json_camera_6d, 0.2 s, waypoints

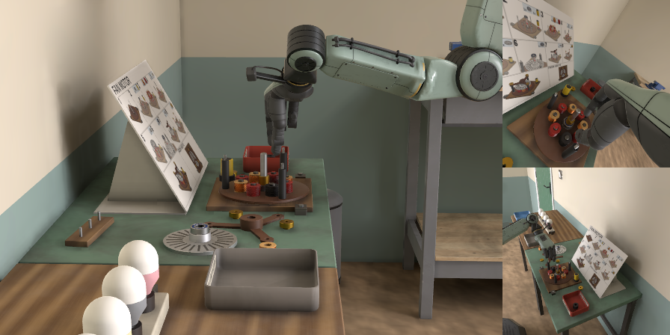R 48 -53 1749, -9 93 36, -12 -36 92, 19, tips 19 30 149, 20 83 150, 8 52 89, -13 49 79. Base. Camera 511, -1 -97 -25
{"arm": {"position": [0.048, -0.053, 1.749], "rotation": [-0.989, -0.037, -0.142, -0.119, -0.364, 0.924], "gripper": 0.019, "thumb": [0.019, 0.030, 0.149], "index": [0.020, 0.083, 0.150], "middle": [0.008, 0.052, 0.089], "ring": [-0.013, 0.049, 0.079]}, "base": [0.000, 0.000, 0.000]}

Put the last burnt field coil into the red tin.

{"arm": {"position": [0.045, -0.029, 1.749], "rotation": [-0.995, -0.092, 0.037, 0.064, -0.314, 0.947], "gripper": 0.019, "thumb": [0.020, 0.029, 0.149], "index": [0.019, 0.083, 0.150], "middle": [0.008, 0.053, 0.089], "ring": [-0.013, 0.049, 0.079]}, "base": [0.000, 0.000, 0.000]}
